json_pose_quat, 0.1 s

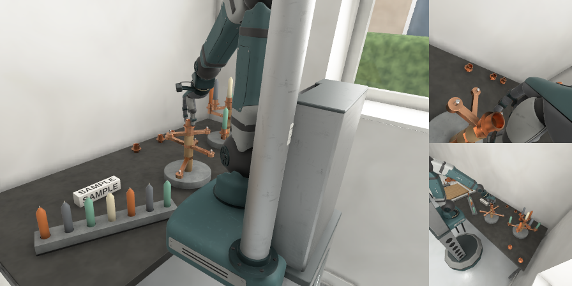R 397 -221 993, 0 0 -100, 82 -58 0, 17, tips 10 25 124, 21 70 126, 6 45 70. Base. Camera -203 561 1342, 49 -78 -40, -83 -55 7
{"arm": {"position": [0.397, -0.221, 0.993], "rotation": [0.002, -0.889, -0.459, 0.001], "gripper": 0.017, "thumb": [0.010, 0.025, 0.124], "index": [0.021, 0.070, 0.126], "middle": [0.006, 0.045, 0.070]}, "base": [0.000, 0.000, 0.000]}

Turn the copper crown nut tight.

{"arm": {"gripper": 0.005, "thumb": [-0.002, 0.034, 0.124], "index": [0.033, 0.062, 0.126], "middle": [0.006, 0.045, 0.069]}}
